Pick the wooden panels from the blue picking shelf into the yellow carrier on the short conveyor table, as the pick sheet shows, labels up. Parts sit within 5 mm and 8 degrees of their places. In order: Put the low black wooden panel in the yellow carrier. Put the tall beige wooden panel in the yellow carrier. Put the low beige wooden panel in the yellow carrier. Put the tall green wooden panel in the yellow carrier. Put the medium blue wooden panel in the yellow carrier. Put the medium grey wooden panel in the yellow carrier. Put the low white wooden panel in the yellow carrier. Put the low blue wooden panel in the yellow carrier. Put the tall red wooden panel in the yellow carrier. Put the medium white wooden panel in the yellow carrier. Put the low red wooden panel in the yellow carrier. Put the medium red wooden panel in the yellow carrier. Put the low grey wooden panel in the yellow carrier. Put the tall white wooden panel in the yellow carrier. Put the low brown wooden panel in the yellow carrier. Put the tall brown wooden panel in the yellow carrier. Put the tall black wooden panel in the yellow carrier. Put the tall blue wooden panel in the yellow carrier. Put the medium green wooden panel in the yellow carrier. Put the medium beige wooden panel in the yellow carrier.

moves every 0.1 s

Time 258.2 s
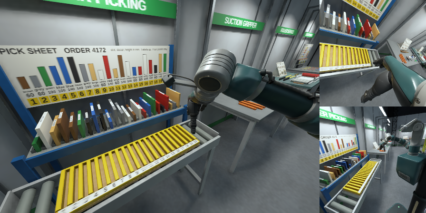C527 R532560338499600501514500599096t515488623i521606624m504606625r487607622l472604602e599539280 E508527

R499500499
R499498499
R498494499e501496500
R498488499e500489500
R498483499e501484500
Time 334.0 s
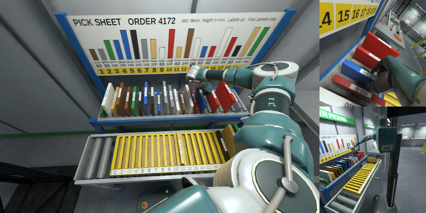C552 R573643387498599511600501505015t515526625i515568625m507544574r490540566l478540559e587557317 E474552

R500510498
hold
hold
R499499499
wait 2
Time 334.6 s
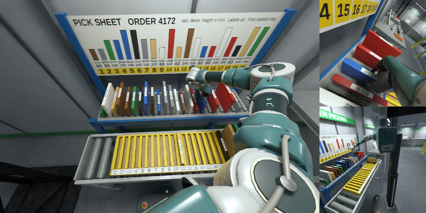C552 R573645387498599512600501505015t515526625i515568625m507544574r490540566l478540559e586559317 E474552

hold
hold
R499498499
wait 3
Rt500506500i501495500
hold
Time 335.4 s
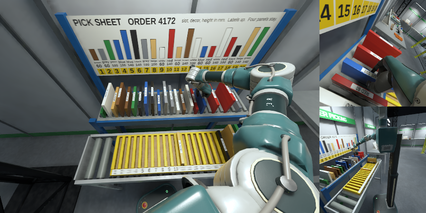C552 R572645387498599512600501505013t515527625i515567625m507544574r490540566l478540559e586558318 E474552

Rt500506500i500495500
Rt500505500i500495500
Rt500505500i500499500
Rt500507498i501493498
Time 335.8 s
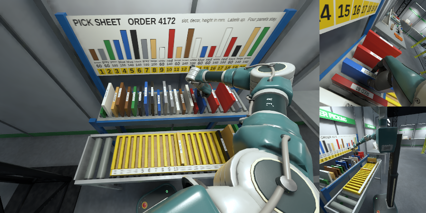C552 R572645388498599512600501505006t515533625i515563626m507544574r490540566l478540559e586558318 E474552

Rt502522491i504478491m500500498r500500498l501500498
Rt504534483i507465482m500500497r500500497
R500492497t505537480i508463479m500500497l501500497
R500480495i507462479m500500497r500500497
R500472485500500500500t505536481m500500497r500500497l500500498
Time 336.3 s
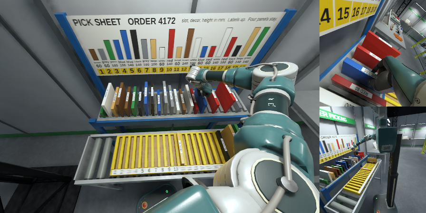C552 R572642387498599511600501505002t515535624i515562625m507544571r490540563l479540556e588557316 E474552

R501473468499500500500m500500497l500500498
R502482453498500499500m500500497r500500497l500500498
R502490445
R502496441498500500500m500500497r500501497l500501498
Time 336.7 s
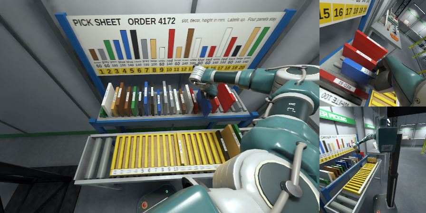C552 R573635371499599510600501505002t515536624i516562625m507544567r490540560l479540554e598555307 E474552

R502498441498500500500
R502499440497500500500
R502499441497500499500m500500497r500501498l500501498
R501499440
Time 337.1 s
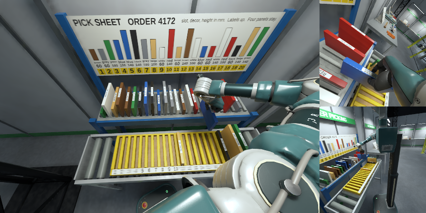C552 R574634348499600507600500505002t515536624i516562625m507544565r490541557l479541552e608555295 E474552

R499499441497501500500
R488502446m500501499r499502499
R471506457498500500500
R456510470
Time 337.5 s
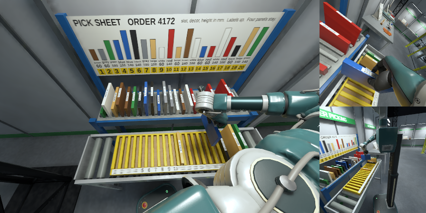C552 R570635327499600505600500505003t515536624i516562625m507545562r490543556l478541551e611555291 E474552

R447513482498500499500e466506551
R444514488
R444513491
R444514489
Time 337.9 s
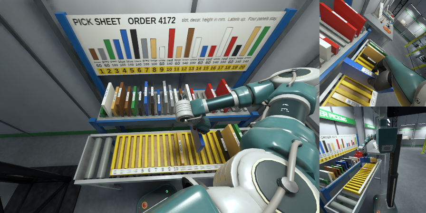C552 R549641321500600504600499505003t515536624i516562625m507545562r490543556l478541551e594558312 E474552

R444513488
R444513488499500501500
R444513489e443518526
R444513489e442517521
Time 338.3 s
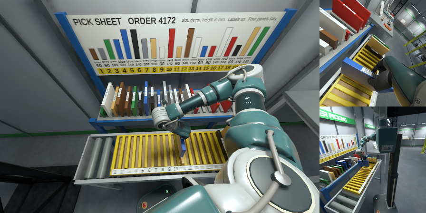C552 R526646316500600503600500504003t515536624i516562625m507545562r490543556l478541551e571565326 E474552

R444513489499500500500e438511518
R444513489e437507514
R444513489e439509508
R445513489
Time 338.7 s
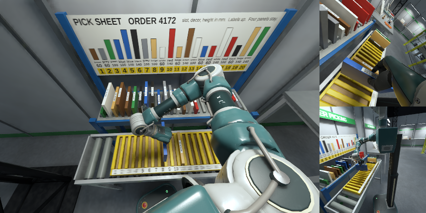C552 R504652312501600502600499504003t515536624i516562625m507545562r490543556l478541551e545570331 E474552

R445513488
R446512489e443506495
R447512489e444503492
R451511491500500501500e452505489
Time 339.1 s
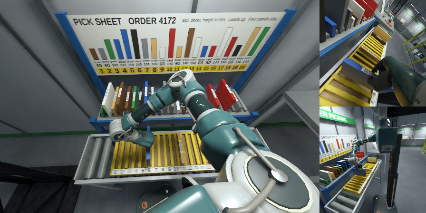C552 R482658308501600501600499504003t515536624i516562625m507545562r490543556l478541551e522574329 E474552

R458510491
R466507493
R473505494
R481504495
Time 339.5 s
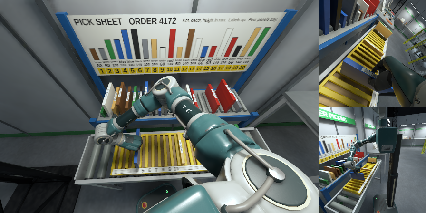C552 R468662305500600501600500504003t515536624i516562625m507545562r490543556l478541551e509578324 E474552

hold
hold
hold
R500498499499500500500
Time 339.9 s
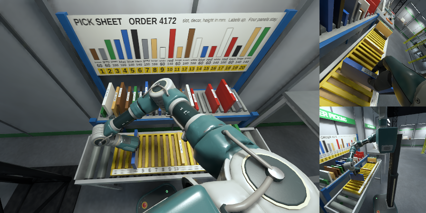C552 R466663305500600501600500504003t515536624i516562625m507545562r490543556l478541551e507579323 E474552

hold
R499499499500500500500
R500500499
R498503499500500498500
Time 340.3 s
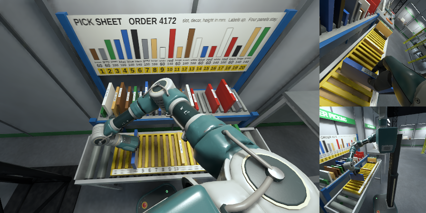C552 R465663305500600500600500504003t515536624i516562625m507545562r490543556l478541551e507579323 E474552

R497507499500500497500
R497511498
R499513498
R500514499
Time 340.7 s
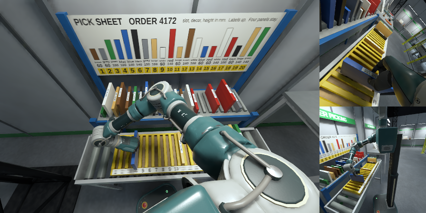C552 R465667305503600500600497504003t515536624i516562625m507545562r490543556l478541551e505582321 E474552

R500513501
R500511505
R499507509
R499504512
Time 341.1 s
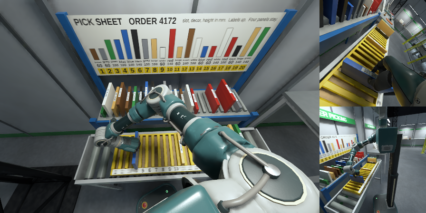C552 R465672307503600500600497504003t515536624i516562625m507545562r490543556l478541551e504584320 E474552

R499503512
R500503505501500500500
R500504498503500500500
R500506493505500500500
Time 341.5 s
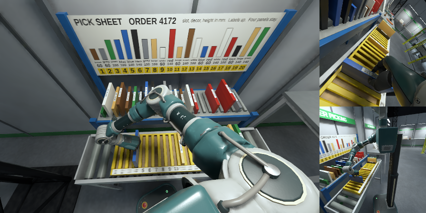C552 R465673310503600501600497504003t515536624i516562625m507545562r490543556l478541551e504585320 E474552

R500507490505500500500
R500505492
hold
R500499498
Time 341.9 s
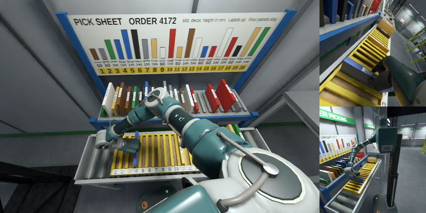C552 R465675307503600505600497504003t515536624i516562625m507545562r490543556l478541551e503586318 E474552

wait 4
R500500499
hold
hold
hold
R500500499t503519493i503479492
Rt500499500i500499500
Ri500501500
